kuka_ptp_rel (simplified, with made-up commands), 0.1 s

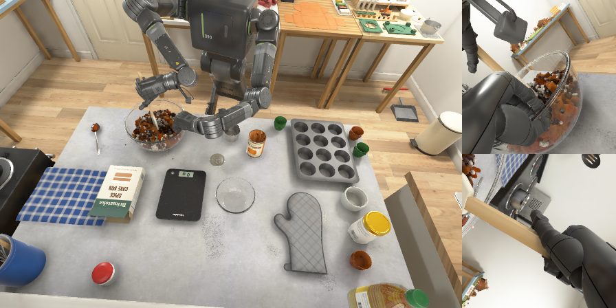R joints 114 -3 -130 83 69 -114 50, 501 -164 259, -19 -96 -21, 98 -18 -7, 0, tips 66 97 76, 23 43 57, 5 44 53, -13 42 47, -29 39 45. L joints 52 12 -31 63 93 -92 -74, 497 17 103, -11 -40 -91, 23 88 -42, 0, tips 16 -40 123, 20 -55 126, 2 -50 126, -12 -47 122, -27 -51 109. Torso joints 382. Base. Camera 1067 416 865, -55 -17 -82, -35 94 4

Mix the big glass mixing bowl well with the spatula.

R: PTP_REL {A1 1.38, A2 1.76, A3 0.27, A4 -1.32, A5 -1.64, A6 3.15, A7 -3.90}
L: PTP_REL {A1 0.02, A2 -0.02, A3 -0.01, A4 -0.05, A5 -0.01, A6 0.01, A7 -0.01}
